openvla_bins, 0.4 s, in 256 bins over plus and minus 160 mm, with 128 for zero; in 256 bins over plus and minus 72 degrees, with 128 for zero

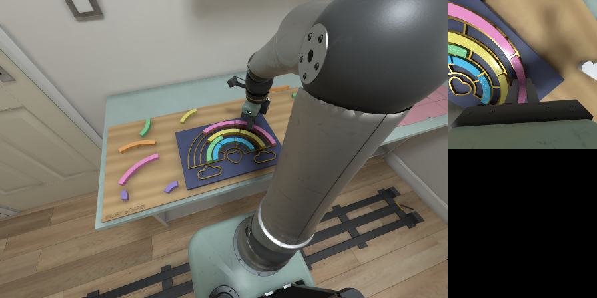R 100 -92 657, 0 57 82, 45 -73 51, 15. Base. Head -17 55. Camera 1333, 0 -57 -82

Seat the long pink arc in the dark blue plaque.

128 128 128 128 128 129 69 128 128 128 128 128
